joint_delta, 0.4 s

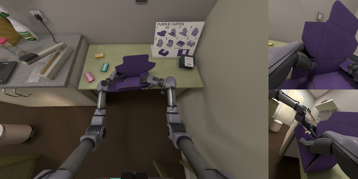R joints 25 3 77 66 -77 -67, 581 -89 810, 14 50 -86, 35 78 51, 13, tips 71 54 103, 24 81 126, 5 84 128, -15 97 125, -39 98 105. L joints 22 -1 75 63 -41 -11, 663 89 837, 27 -82 -50, -94 -10 -34, 0, tips 16 -43 124, 21 -57 124, 5 -52 124, -11 -48 120, -29 -52 109. Torso joints 421. Base. Head 0 66. Camera 219 0 1511, 41 0 -91, 0 -100 0

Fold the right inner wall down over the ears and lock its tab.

R499504502504501501488t496504501i499493500m500476494r502474500l500499500 L501503501499501500500t504468483i498522489m500514491r500503498l500500500 B500500500
